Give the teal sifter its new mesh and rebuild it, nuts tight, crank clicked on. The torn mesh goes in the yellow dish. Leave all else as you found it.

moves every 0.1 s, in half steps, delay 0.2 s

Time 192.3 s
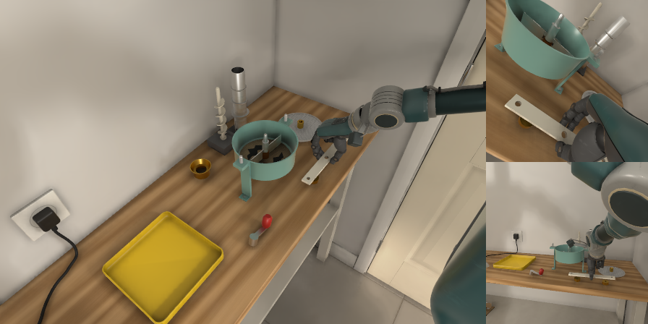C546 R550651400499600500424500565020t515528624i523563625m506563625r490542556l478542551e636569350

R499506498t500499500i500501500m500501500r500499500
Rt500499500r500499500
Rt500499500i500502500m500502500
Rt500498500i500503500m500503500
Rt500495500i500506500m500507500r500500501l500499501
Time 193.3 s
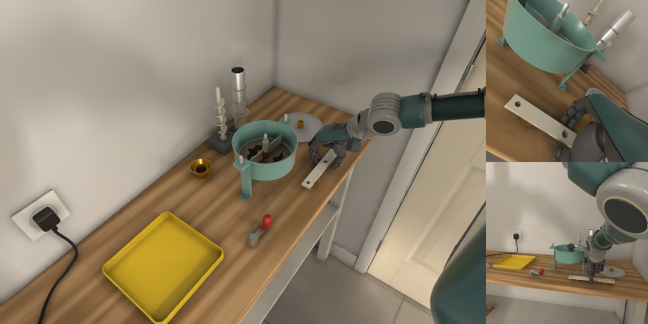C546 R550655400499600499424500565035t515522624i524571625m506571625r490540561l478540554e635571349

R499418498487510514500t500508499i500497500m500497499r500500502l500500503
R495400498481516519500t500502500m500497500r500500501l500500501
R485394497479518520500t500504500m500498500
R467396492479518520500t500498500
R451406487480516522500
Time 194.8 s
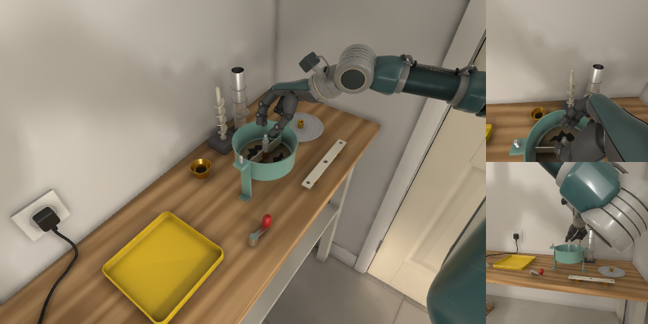C546 R510615392449582472452500588028t515526624i524568625m506568625r490540566l479539559e624580351

hold
hold
R496516502t500503500i500497500m500497500
R494532505i500499500m500499500
R496542505t500501500i500499500m500499500
R499544498t500501500i500499500m500499500
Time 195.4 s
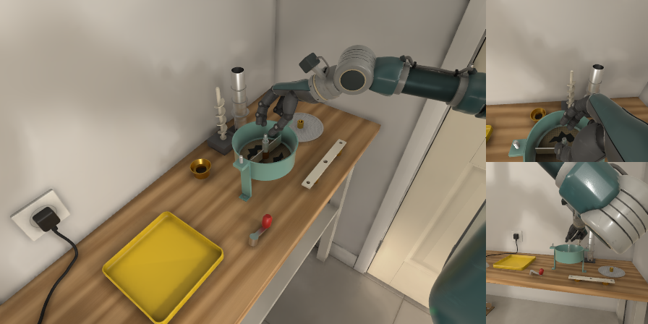C546 R510616392449582472452499588026t515526624i524567625m506567625r490540566l479539559e623580351

R501542497t500505499i500496499m500497499r500501498l500500499
R500536496t500503500i500496500m500496500r500501500l500499500
R500522496t500503500i500496500m500496500
R501508497t500502501i500497501m500496501r500500501l500500501
R499502498i500496500m500496500
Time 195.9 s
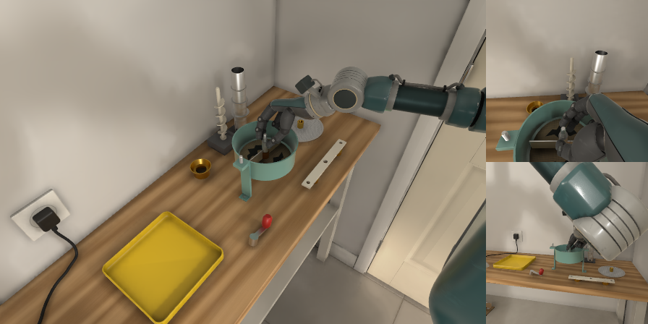C546 R510628393449582472452500587018t515531624i524563625m506564625r490541565l479539559e621584349

Rt500503500i500495500m500495500
Rt500505500i500494500m500495500
R501500497t500502500i500499500m500499500
Rt500508497i499498498m500498498r500500499l501500499
Rt501514495i499496497m500496497r500500497l501500497
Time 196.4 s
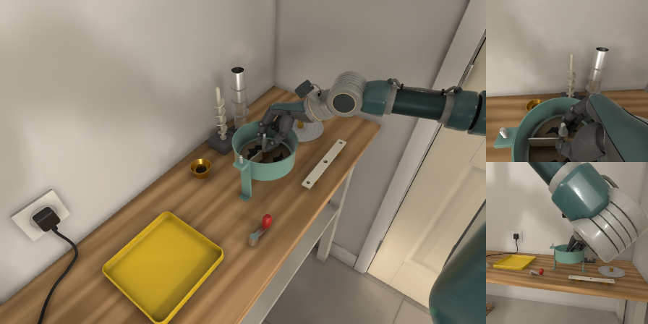C546 R510629393449582472452500588011t515532625i524558626m506558626r490541566l478539560e620584348

Rt501515495i499493498m499494497
R498498496i499493498r500500497l501500497
R498484496t501513496r500500497l501500497
R500458496i498493497
R501436497r500500497l500500498
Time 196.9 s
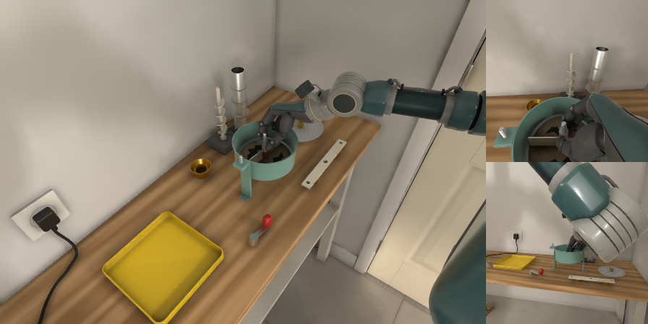C546 R510629393449582472452500588009t515535624i524559625m506558625r490540563l479539557e621584348

R501428497l500500498
R503420501500506500500r499500497l500500498
R506412508500518500500
R517414525500528500500r500501498l500501498e507484510
R530424545500532500500
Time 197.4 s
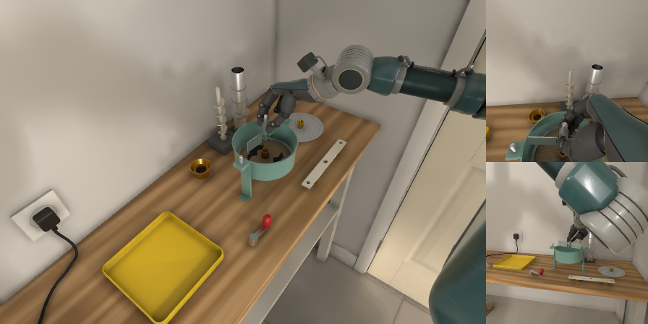C546 R510613394449582474453499588009t515535624i524558625m506558625r490540559l479539553e623580351

R542442564500532500500
R548462574500532500500r499501499l500501499
R552478579500532500500
R553490581500532500500
R553506581500532500500r500502499l500501500
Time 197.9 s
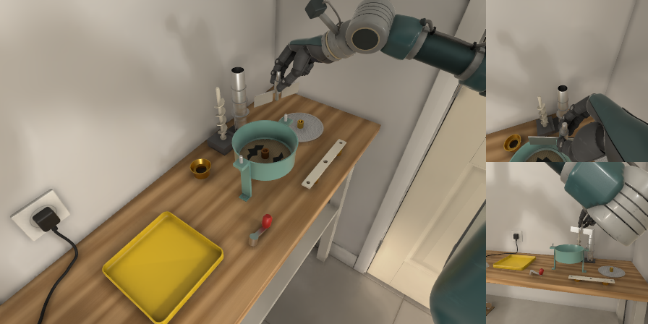C546 R519596408443582489481500598009t515535624i524558625m506558625r490541557l479540551e625576354

R551520580502534499500
R544538572502534499500
R539558561500532500500e479526490
R530574550502532499500e471534483
R523586535502534499500e460546476
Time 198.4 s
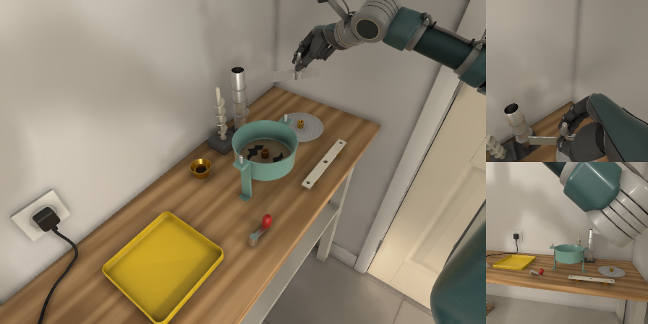C546 R533600431443582507512500599009t515535624i524558625m506558625r490543556l478542551e623579353

R513594520500534500500e450552470
R507600510502532499500e444552466
R503592505502530499500e442546467
R498578501502526499500e448536473
R496552497502518499500
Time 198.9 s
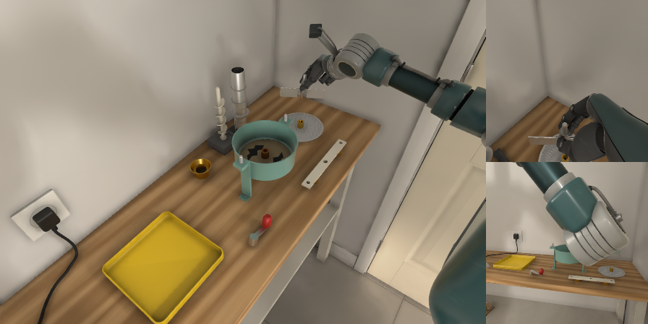C546 R540624442448582523542501591009t515535624i524558625m506558625r490543556l478542551e612590346

R497526495500508500500
R500508496
hold
hold
hold
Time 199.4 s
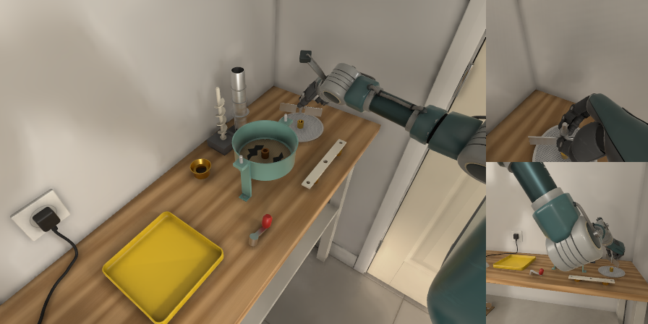C546 R540636443451582530554501584009t515535624i524558625m506558625r490543556l478542551e604596342

R499520494502500495500
R498542492503502489500
R499542494
R500530496501500497500
R503526496
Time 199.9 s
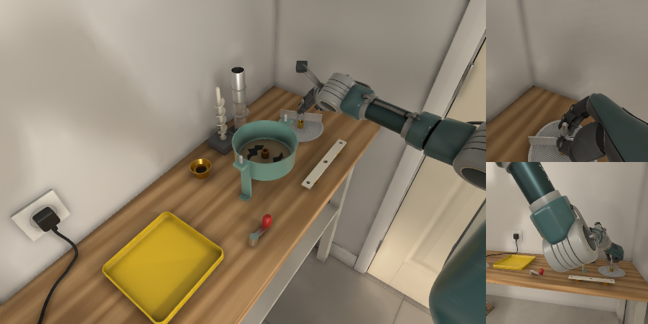C546 R540643442455584532554497584009t515535624i524558625m506558625r490543556l478542551e601597341

R502534495t500509497i499494498m500496498
R498526496t499503499i500498499m500498499
R497516495t498498500i500501500m500499500
R497508495t498497500i500503500m500501500
Rt499497501i500503501
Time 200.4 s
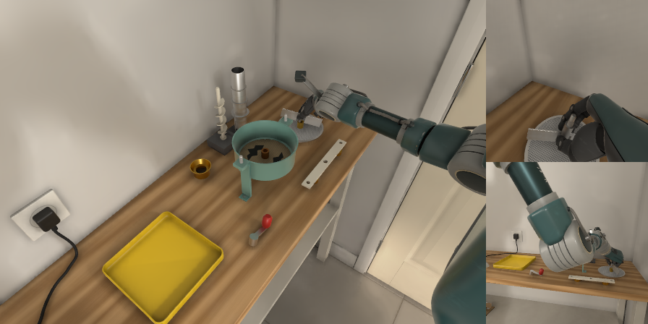C546 R540648442456584532554497584008t517536624i524558625m506560625r490543556l478542551e599598340

Rt500497500i500504500m500502499
Rt500494500i500506500m500506500r500499501l500499501
Ri500505500m500507500r500499502
Rm501505501r500498506l501498505
R504498498r500499504l501499503
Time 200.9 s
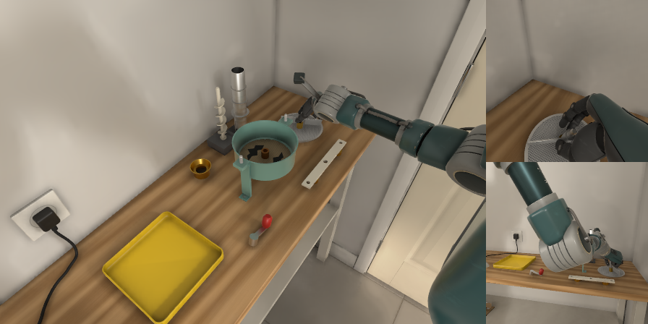C546 R540649442456584532554497584020t516529624i524564625m506564624r490543556l478541551e598598340

Rr500499506l501499506
Rr500499505
Rl500499504
hold
Rr500500501
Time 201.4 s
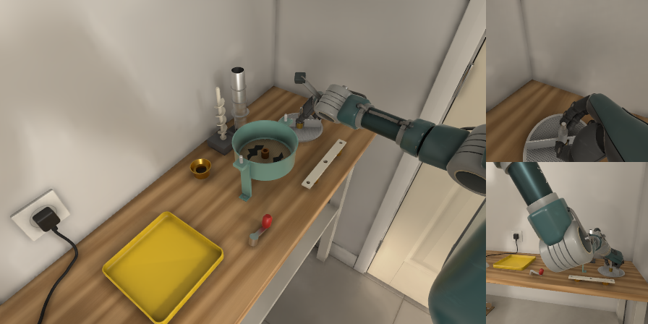C546 R540649442456584532554497584025t516527624i524566625m506567625r490540565l479539558e599598340

R501490497
R501464497
R498436496500498500500t499496500i500504500m500503500e521488514
R489416492498492496500e526480525
R475410486496488493500m500502500e518478531
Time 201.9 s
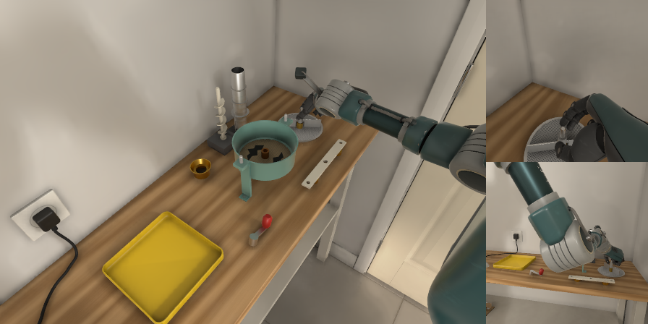C546 R541644442456584531554497584025t515527624i524566625m506567625r490540566l478539560e600598340

R452414478495486494500
R433428463495484494500
R421444449496484493500t500500501
R419462436495484491500
R426478423495484491500e471506501
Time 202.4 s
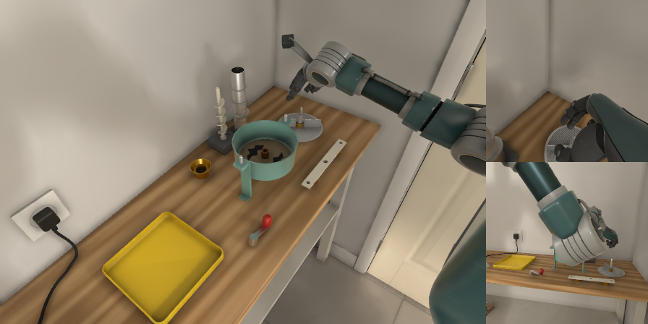C546 R529623436457587523543498590032t515523624i524570625m507570625r490540566l478539560e602594346

R436488412496484493500e480508492
R449494402496484493500e487512484
R460498397495484491500e493514479
R474500394495484491500e502514474
R485500397496486493500e509512470
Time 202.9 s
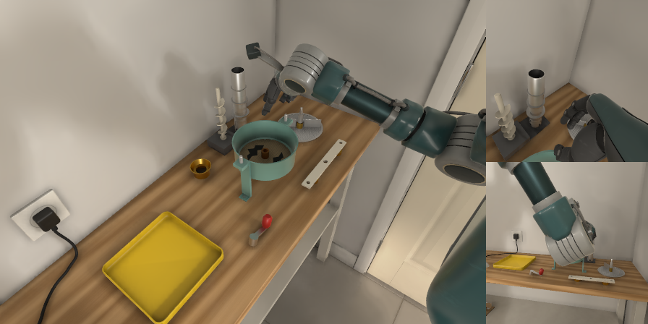C546 R511618413462591513529498596032t515524625i524570625m507570625r490540566l478539560e594596345

R494500415497488495500e514510475
R500498439498492496500e511506483
R501500468
R499500489
hold
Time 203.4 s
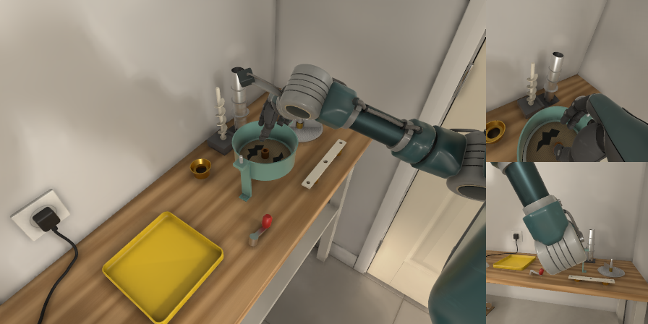C546 R509618391466594508519499598032t515524625i524570625m507570625r490540566l478539560e596600338

hold
hold
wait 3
R504520503498500501500t500503500i500497500m500497500
R508544507t501505499i500499500m500498500
R506556503500498500500t500503500i500499500m500498500
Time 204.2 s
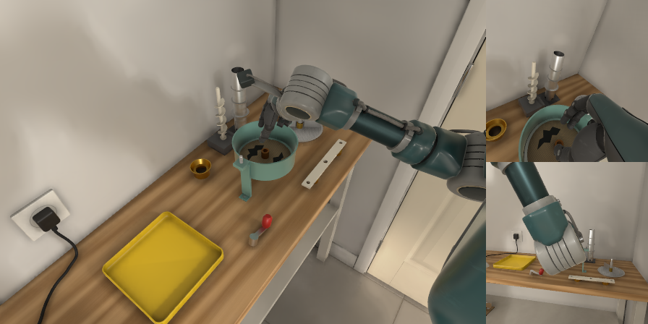C546 R509618391466594507519499598032t515524625i524570625m507570625r490540566l478539560e596600338

R502558499t500503499i500499500
R500558496500500500500t500507499i499497500m500497499r500500498l501501499
R500550496t500504500i500496500m500495500r500500501l501500500e505502493
R501530497i500491500r500500501
R502512499t500502500i500496500m500496500r500500501
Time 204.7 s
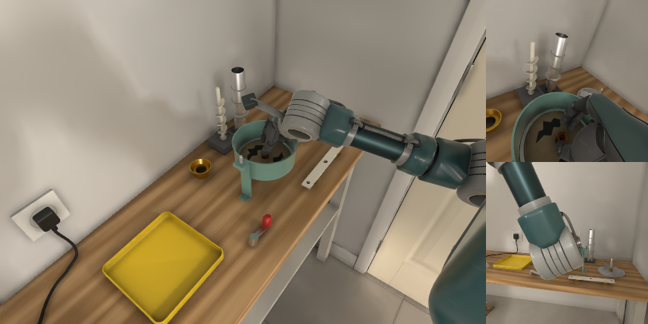C546 R510633392466594506519500598023t515529624i524567625m506567625r490540566l479539559e599601334

Rt500503500i500495500m500496500
Rt500499500i500496500m500496500
Rt500501500i500499500m499500500
Rt501507498i499498499m499499499r500500499l500500499
R499498494t501513496i499497498m499497498r500500497l500500497
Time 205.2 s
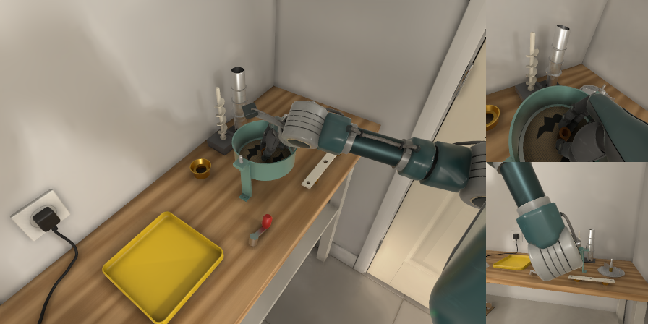C546 R510637392465594507519500598015t515531625i524559626m507561625r490540566l479539560e600601333

R502474495t501515495i499495498m500495498
R501444497t501512496m500494498r500500497l501500497
R501426497t501509497r500500497l501501497
R498420496t500507498i499495499m500495499r500500497e491490525
R491412491500494500500t501509497m500494498r500500497l500500498e488488533
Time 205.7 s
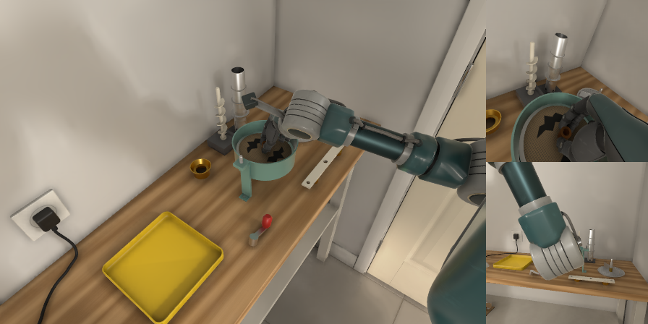C546 R510629392465594506519500598012t515534623i524560625m506562625r490540563l479539556e599601334

R483408480500486500500t501511497i499494498r500500497l500500498e482488534
R466418461500484500500t501512497l500500498e465494527
R448432444502484499500r500501498l500501498e447498519
R434452430502482499500m500494497
R430470426500482500500t501512496r499501499l500501499
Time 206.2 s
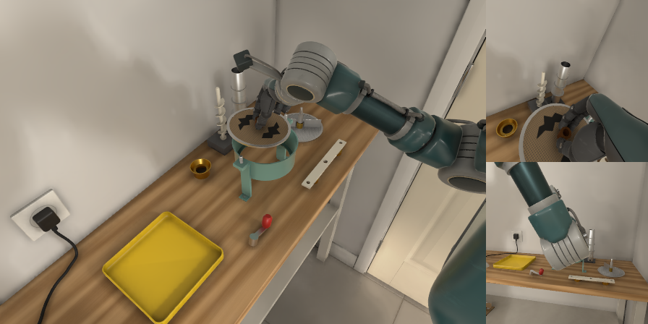C546 R505607386465594503509500600012t515534624i524559625m506561625r490540558l479540553e594598342

R428484422500484500500
R427492421500484500500r500501499l500501499e439504487
R427496421500482500500e442502488
R428500422500482500500e442502483
R427500421500484500500r499501499e442500479
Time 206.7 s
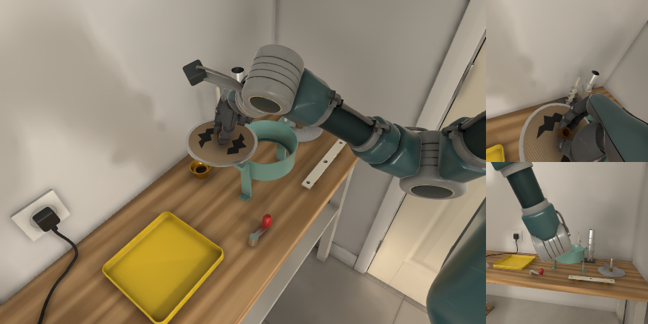C546 R485601366465594498493500600012t515534624i524559625m506561625r490541557l478541551e576600340

R427502421500484500500t500509497i499496498m500495498e442498476
R428514422498482501500t500507498i499497499m500496499r499501499e450500474
R433528427499482503500t500508498i499496499e461502473
R439548435501484502500m499495498e475504473
R447568442500484500500t501510497m499494498e487504475
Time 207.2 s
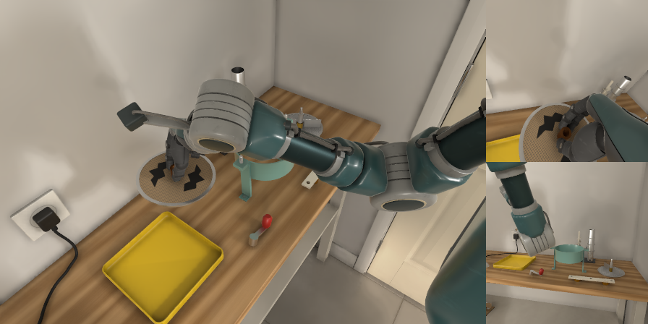C546 R465603345466594492477500597012t515533624i523560625m507562625r489543556l478542551e560600334

R460584453500482500500t501511496i499495498m500493497
R471594466501482502500t501512496
R480602479499484503500i499494498
R488604486498484501500e521506501
R496592493500484500500e517504507
